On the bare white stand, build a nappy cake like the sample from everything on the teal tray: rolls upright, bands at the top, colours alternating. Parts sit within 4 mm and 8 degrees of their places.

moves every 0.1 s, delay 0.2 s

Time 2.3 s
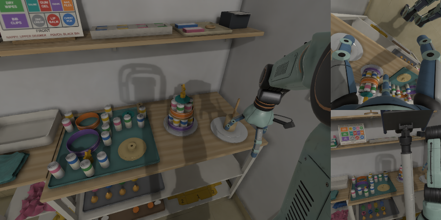C539 R580616353500600500407500464142t500418647i571541647m429541647e550516282

hold
B504499500
B515496500
B530493500
B543489500
B552487500
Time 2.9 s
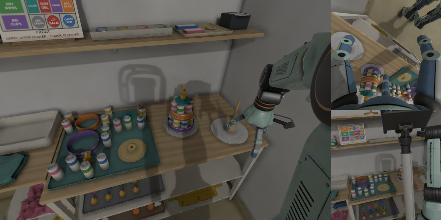C538 R580616354500600500407500464142t500418647i571541647m429541647e550516283

B557486500
B556486500
B551487500
B541490501
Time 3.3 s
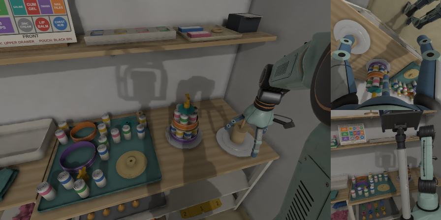C539 R580616353500600500407500464142t500418647i571541647m429541647e550516281

B529493501
B513496500
hold
hold
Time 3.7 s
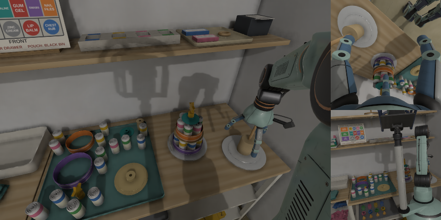C539 R580617353500600499407500464142t500418647i571541647m429541647e551516280

hold
hold
hold
hold
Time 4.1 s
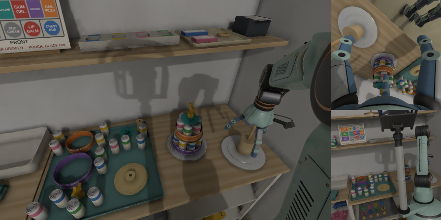C539 R580616354500600500407500464142t500418647i571541647m429541647e550516282

hold
R497499500t500508500i493496500m507496500
R492498500500501500500t500512500i490494500m510494500
R483500499500502500500t500511500i490495500m510495500
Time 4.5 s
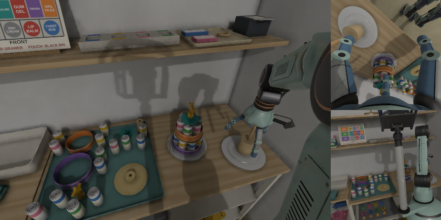C539 R580616354500600500407500464142t500420647i569540647m431540647e550516281

R472502498500504500500t500508499i491495499m509495499
R460505498500505500500t500506500i491495500m509495500
R450508498500506500500t500505500i491494500m509494500
R443512498500507501500t500506500i490494500m510494500
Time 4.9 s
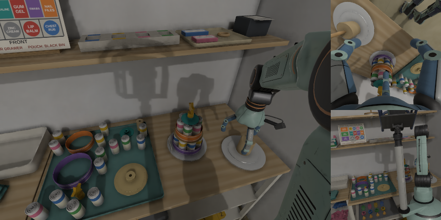C539 R568617353500600500405500468114t500434647i556532647m444532647e547515279

R439514498500508501500t500507500i490494500m510494500
R437514497500508501500t500508500i490494500m510494500
R436515497500508501500t500508500i490494500m510494500
R437515497500508501500t500508500i490494500m510494500
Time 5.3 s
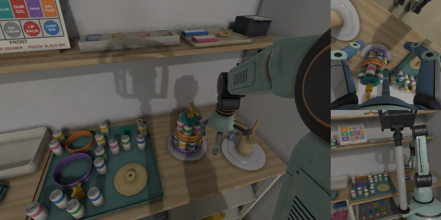C539 R542623352501600499402500480090t500442647i544525647m456525647e543515278

R436515497500508501500t500508500i489494500m511494500
R436515498500508502500t500508500i489494500m511494500
R437515498500508502500t500512500i495497500m505497500
R437515497500508501500t500512500i496497500m504497500
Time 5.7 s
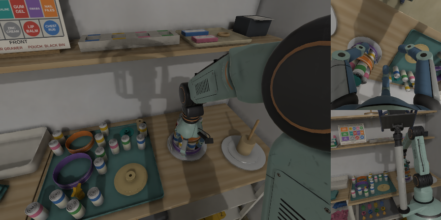C539 R515629351501600500400501491064t500452647i531518647m469518647e537517283

R437515497500508501500t500512500
R436516497500508501500t500503499i493496498m507496498
R436516498500508501500t500510497i484491494m516491494
R436515498500509502500t500503499i497499499m503499499
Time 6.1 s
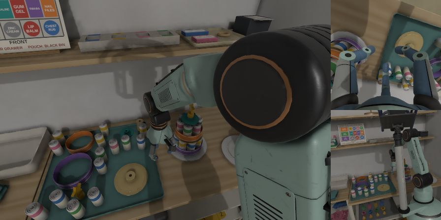C539 R488635350501600499400501503048t500465647i527515647m473515647e526523291

R436515498501509502500t500509498i493497498m507497498
R437515497501508501500t500499502i509505503m491505503
R436516497500508501500
R437516498500508501500
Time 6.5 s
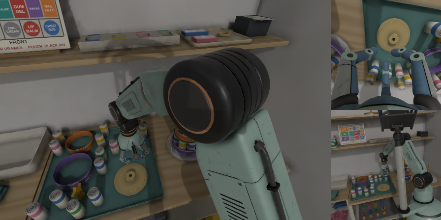C539 R461642349500600500401500516032t500472645i519511644m481511644e511531297

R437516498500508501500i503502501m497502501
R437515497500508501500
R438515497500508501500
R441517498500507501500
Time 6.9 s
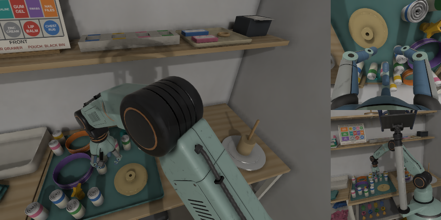C539 R434648348501600500404501528045t500469647i527515647m473515647e494545301

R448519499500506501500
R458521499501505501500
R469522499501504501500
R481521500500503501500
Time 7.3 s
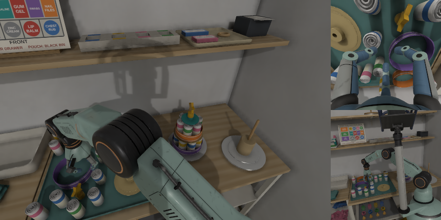C539 R411656347501600500407501537046t500469647i527515647m473515647e479565302

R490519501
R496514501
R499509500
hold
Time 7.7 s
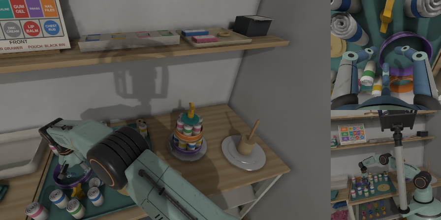C539 R405664347500600500408500540046t500469647i527515647m473515647e475574303

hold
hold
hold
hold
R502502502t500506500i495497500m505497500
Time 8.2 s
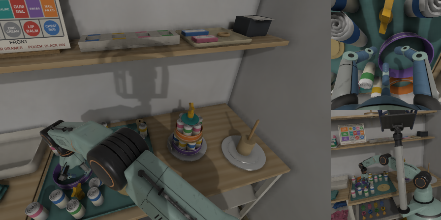C539 R405665347500600500408500539046t500469647i527515647m473515647e474574303

R505506504
R506514504t500506500i495497500m505497500
R505521504t500506500i495497500m505497500
R502520502t500506500i495497500m505497500
R500515501t500506500i495497500m505497500
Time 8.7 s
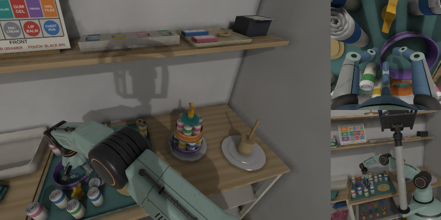C539 R407669348500600500408500539034t500476647i522513647m478513647e475576304

R500508500t500506500i495497500m505497500
Rt500506500i495497500m505497500
Rt500506500i495497500m505497500
Rt500506500i495497500m505497500
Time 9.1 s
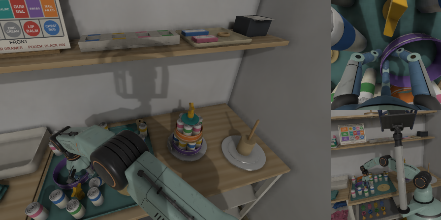C539 R407675348500600500408500539019t500484647i516509647m484509647e474578305

Rt500506500i495497500m505497500
Rt500506500i495497500m505497500
Rt500500499i495497499m506496499
Ri494496499m506496499
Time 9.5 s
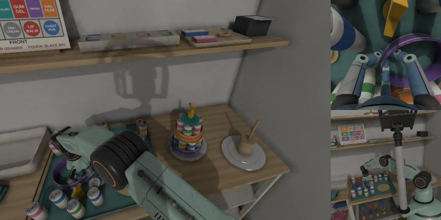C539 R407675348500600500408500539007t500490648i510506647m489507648e474578305

Rt500506497i496497497m505496497
Rt500513495i492495495m508494494
Rt500517492i486492489m513492490
R500499500t500516492i485489489m514490490
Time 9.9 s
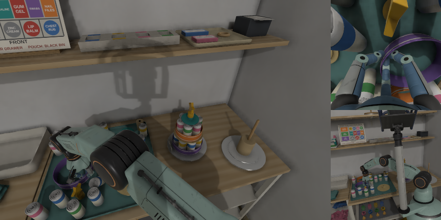C539 R407675348500600500408500539002t500490647i507504647m493505647e474578305

R500495500m514489490
R500490500
R500481500
R500472500
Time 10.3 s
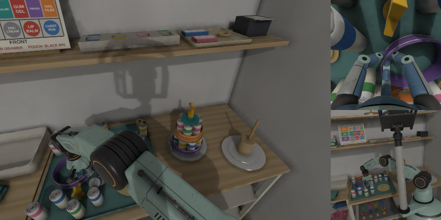C539 R407673348500600500408500539000t500492647i506505646m494506646e475577304

R500462500
R501455500i487488490m513489490
R504453500
R509454500
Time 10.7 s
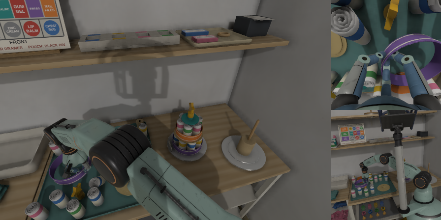C539 R407660348500600500408500539000t500492647i506505646m494506646e477569303

R520461501
R530467502501500500500
R542475503i487487489
R552482503500499501500
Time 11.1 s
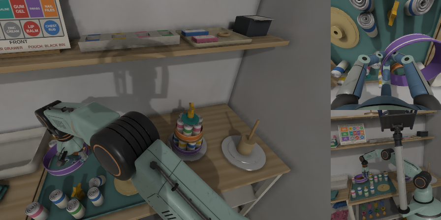C539 R414641349500600500408499539000t500492647i506505646m494505646e485555301

R560486503
R562488503500499501500
R564489504t501515492i488486490
R565489504500500500500
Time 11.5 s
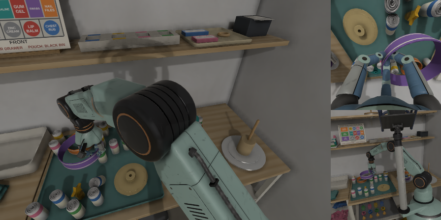C539 R437634350498600501408497538000t500492647i506505646m494505646e502536297

R564489504500499500500
R564489504500499501500
R564489504t501515492m512489491
R564489504501500500500
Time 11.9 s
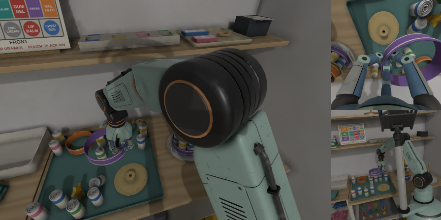C539 R464629351496600502407495537000t500492647i506504646m494505646e520525291

R563489504501499500500
R563489504
R563489504500499500500
R563489504
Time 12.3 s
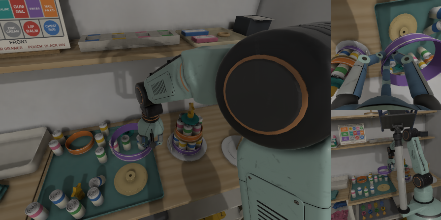C539 R492624352494600503407493536000t500492647i506504646m494505646e533518283

R565489504500499501500
R565489505t501515492m511490492
R565489505501500500500
R564489505501500500500
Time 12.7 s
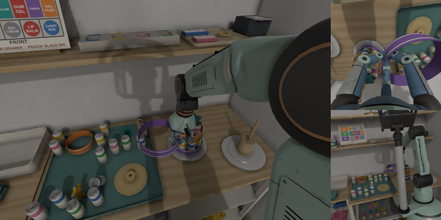C539 R520620353491600503407491535000t500492647i506504646m494505646e541515277

R564490504500499500500
R564490504500499500500
R565489505500499500500t501515491i488485489m510490492
R566489505500499500500
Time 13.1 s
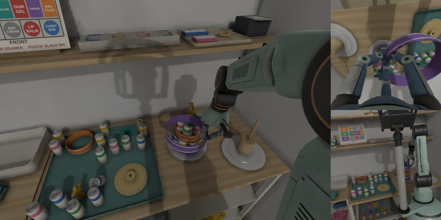C539 R548615355490599504407489534000t500492647i506504646m494505646e545515276

R565490506
R564490507500500500500
R563491511500499501500t501515492m510490493
R562493516
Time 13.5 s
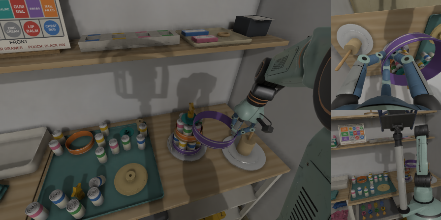C539 R575611356488599504407488533000t500492647i506504646m494505646e551516281

R560496522t501515492m509490493
R558498527501500500500t501516492
R555499530501499501500t501516492
R551500531t501516491
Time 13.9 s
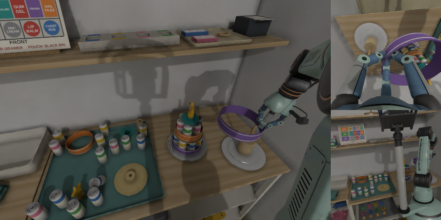C539 R601608363487599504406486532000t500492647i506504646m494505646e565523294

R542501527t501516491i489485489
R534501522501500500500t501516491
R523500515t501516491
R514500509501500500500t501516491
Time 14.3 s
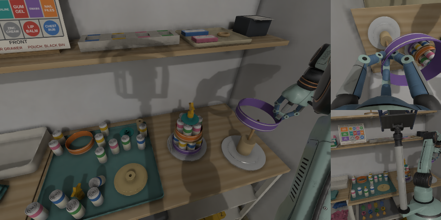C539 R622608375485599504406485531000t500492647i506504646m494505646e579536306

R506500504t501516491
Rt501516491
Rt502516491m508490493
Rt502516491
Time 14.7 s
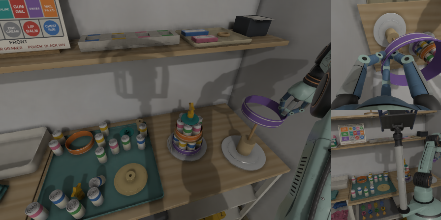C539 R627608379485599505406484531000t500492647i506504646m494505646e582539309

Rt502516491
Rt502516491i489485490
Rt502516491m508490494
Rt502516491
R500501500t502516491
R500506500t502516491
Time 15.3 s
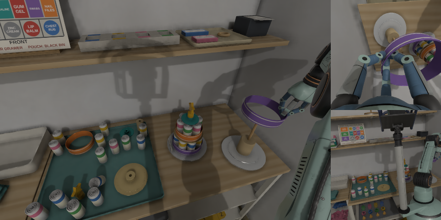C539 R627608379485599505406484531000t500492647i506504646m494505646e582539309

R500512501t502516491
R500523501500500499500t502516491
R500534501499500498500t502516491
R500546501499500498500t502516491
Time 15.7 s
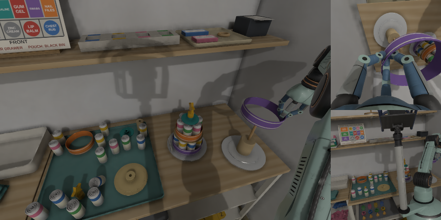C539 R627613379486599505406485531000t500492647i506504646m494505647e582539309

R500556501499500497500t502516491
R501561501499500497500t502516491
R500562501499500497500t502516491
R500560500500500497500t502516491
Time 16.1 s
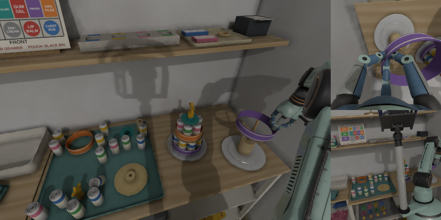C539 R628636379489599503406489531000t500492647i506504646m494505647e584544314

R500553500500500497500t502516491m507490494
R500544500500500497500t502516491
R500533501t502516491
R500521501500500499500t502516491
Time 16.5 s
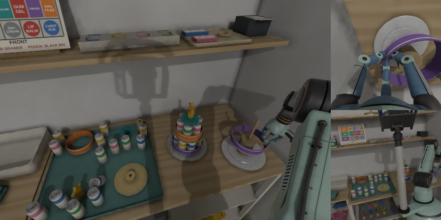C539 R628660380493600502405493531000t500492647i506504646m494505647e586553320

R500512500t502516491
R500505499t502516491
Rt502516491
Rt502516491
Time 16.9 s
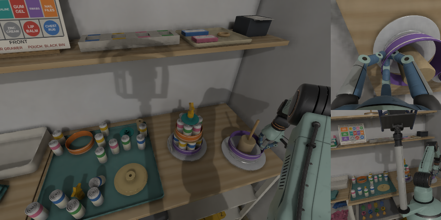C539 R628666380494600502405494531000t500492647i506504646m494505647e587556321

Rt502516491
Rt502516491
Rt502516491
Rt502516491
Rt502516491
Rt502516491
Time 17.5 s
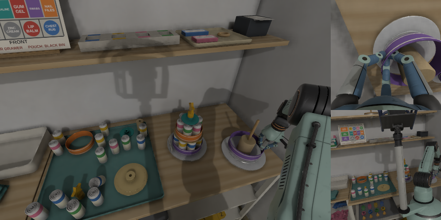C539 R628666380494600502405494531000t500492647i506504646m494505647e587556321

R498501500499500498500t502516491
R496501500498500496500t502516491
R494502501498500495500t502516491
R494503501499500495500t502516491m507489494
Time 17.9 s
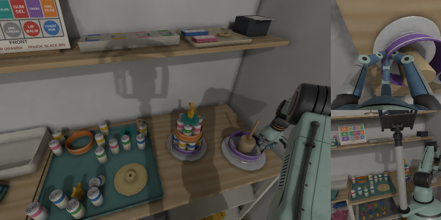C539 R627666379497600501405497531000t500492647i506504646m494505647e586555322

R496504501499500496500t502516491
R498504501t502516491
R500504500500500499500t502516491
R501503500t502516491
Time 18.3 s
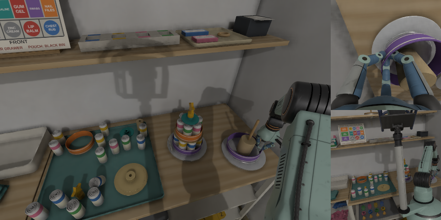C539 R625668380503600499405503531000t500492647i506504646m493505647e583555323

R503502499t502516491
R504502499500500501500t502516491
R504502499500500502500t502516491
R504503499501500503500t502516491
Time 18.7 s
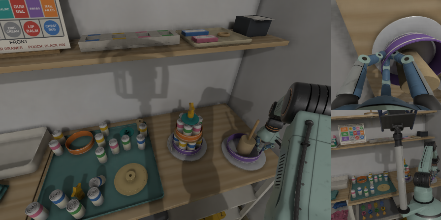C539 R627669380503600499405503531000t500492647i506504646m493505647e584556323

R503505499501500503500t502516490
R502506499501500503500t502516490
R501505499501500503500t502516491
R501503499501500503500t502516491i489486490
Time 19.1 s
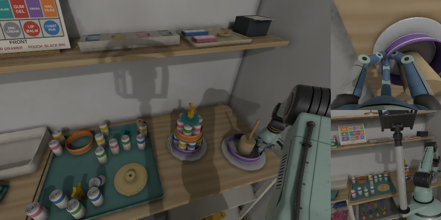C539 R628671379499600500405499531000t500492647i506504646m493505647e586558323

R501502500t502516491
Rt502516491
Rt502516491
Rt502516491
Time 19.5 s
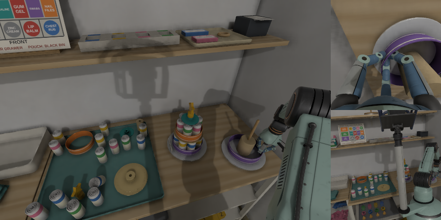C539 R628672379496600501405496531000t500492647i506504646m493505647e587559323

Rt502516491
Rt502516491
Rt501513494i490491493m506493496
Rt500504498i497496498m502497499
Rt500499500i501500500m499500500
Rt500497500i503501500m497501500
Rt500495499i504502499m495502499
Rt500485499i515507500m485507499
Ri513507500
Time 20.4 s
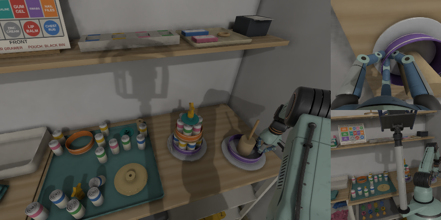C539 R628672379496600501405496531005t500489647i508506646m492507647e587559323

Rt500492500i509505501m491504501
Rm497501501
Ri501500500
R500499500
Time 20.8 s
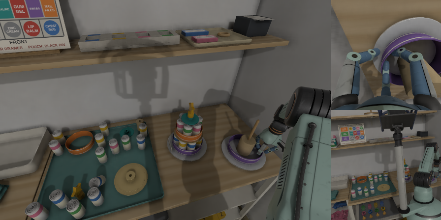C539 R628672379496600501405496531033t500476647i520512647m479512647e587559323

R500495500
R500488500
R500478500
R500468500
R500457499
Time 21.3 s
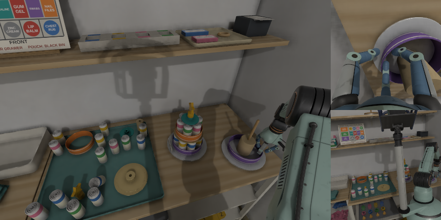C539 R628669379496600501405496531032t500476647i521512646m479512647e586556322

R500449499
R500444500
R499443500
R493444499500497500500
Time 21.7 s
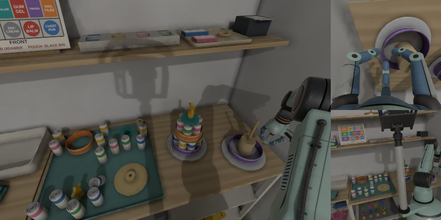C539 R628649379496600502405496531032t500476647i521512646m479512647e583546316

R485449497500495500500
R474454495500492499500
R464459494500488499500
R453467492500485499500
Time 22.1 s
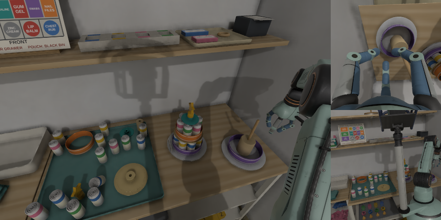C539 R623626378497600502404496527032t500476647i521512646m479512647e575536309

R445476492500483499500
R441485493501482499500
R438493495501482499500
R437500496501483499500
